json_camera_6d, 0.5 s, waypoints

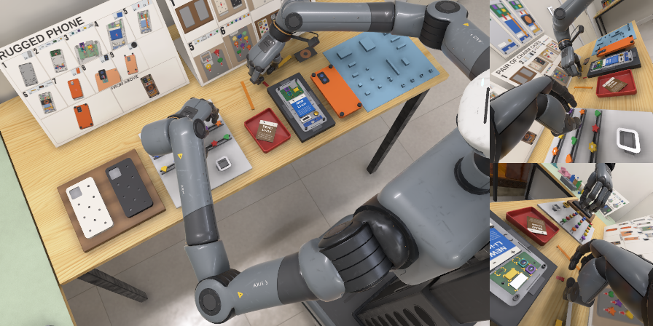R 54 -249 1305, -1 41 91, -82 52 -24, 7, tips 17 29 107, 25 60 108, 6 44 74, -13 40 66. L -95 -97 1171, 15 24 96, -37 91 -17, 21, tips 17 -28 123, 25 -66 125, 6 -65 125, -14 -66 121. Base. Camera 1147, -3 -38 -93
{"right": {"position": [0.054, -0.249, 1.305], "rotation": [0.577, 0.746, -0.333, -0.817, 0.523, -0.243], "gripper": 0.007, "thumb": [0.017, 0.029, 0.107], "index": [0.025, 0.060, 0.108], "middle": [0.006, 0.044, 0.074], "ring": [-0.013, 0.040, 0.066]}, "left": {"position": [-0.095, -0.097, 1.171], "rotation": [0.916, 0.332, -0.227, -0.373, 0.912, -0.173], "gripper": 0.021, "thumb": [0.017, -0.028, 0.123], "index": [0.025, -0.066, 0.125], "middle": [0.006, -0.065, 0.125], "ring": [-0.014, -0.066, 0.121]}, "base": [0.000, 0.000, 0.000]}

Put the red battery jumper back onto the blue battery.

{"right": {"position": [0.055, -0.243, 1.321], "rotation": [0.573, 0.751, -0.328, -0.819, 0.521, -0.240], "gripper": 0.003, "thumb": [0.017, 0.033, 0.107], "index": [0.025, 0.058, 0.108], "middle": [0.006, 0.044, 0.074], "ring": [-0.013, 0.041, 0.066]}, "left": {"position": [-0.094, -0.097, 1.170], "rotation": [0.919, 0.325, -0.223, -0.365, 0.915, -0.173], "gripper": 0.021, "thumb": [0.017, -0.029, 0.123], "index": [0.025, -0.066, 0.125], "middle": [0.006, -0.065, 0.125], "ring": [-0.015, -0.066, 0.121]}, "base": [0.000, 0.000, 0.000]}
